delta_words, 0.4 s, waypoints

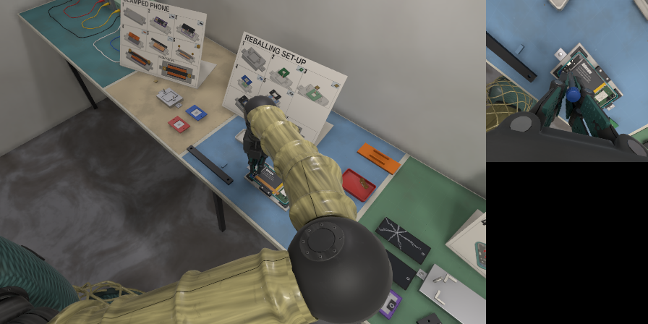R 40 762 537, 0 100 0, 97 0 -26, 8. Base. Camera 856, -1 81 58, 100 1 0

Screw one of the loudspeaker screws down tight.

R left 7 down 1 away 3 cw 18 close 2 B500500500
